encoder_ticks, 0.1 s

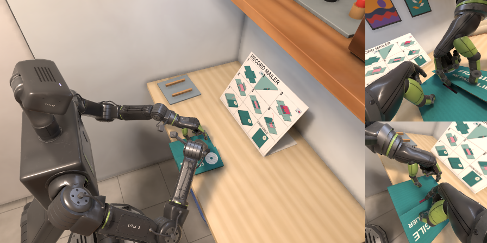R joints 48 18 -48 95 51 -77 23, 492 10 44, -21 17 -96, 81 58 -7, 23, tips 14 22 124, 16 76 125, 6 43 66, -10 40 59, -21 40 53. L joints 25 29 -32 105 35 -42 20, 551 76 49, 33 -42 -85, -83 31 -47, 36, tips 16 -12 124, 15 -82 125, 6 -43 74, -10 -40 66, -21 -39 59. Torso joints 422. Base. Camera 226 -638 1062, 22 63 -75, 94 -34 -1
2590,2255,1502,3127,2626,1167,2307,23,14,22,124,16,76,125,6,43,66,-10,40,59,-21,40,53,2333,2379,1681,3242,2449,1570,2270,36,16,-12,124,15,-82,125,6,-43,74,-10,-40,66,-21,-39,59,422,0,0,2048

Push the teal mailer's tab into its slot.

2588,2257,1503,3129,2624,1170,2308,28,15,19,124,15,77,125,6,44,69,-10,41,61,-21,40,55,2330,2379,1679,3238,2448,1576,2266,43,13,-4,124,15,-81,125,6,-44,74,-10,-40,66,-21,-39,59,422,0,0,2048
